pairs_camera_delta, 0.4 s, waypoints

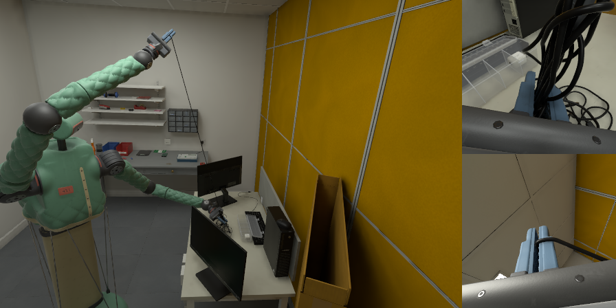R -294 -605 1264, 61 -75 24, 69 66 30, 3. L -45 520 1944, 73 52 -45, -68 47 -56, 12. Camera 1236, 4 -94 -33

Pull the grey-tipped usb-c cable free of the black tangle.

R: position x=+0 y=-1 z=-1 rotation rx=-0.4 ry=+0.6 rz=-0.3 grip=-3 | L: position x=+0 y=-1 z=+0 rotation rx=+0.1 ry=+0.2 rz=-0.2 grip=-12
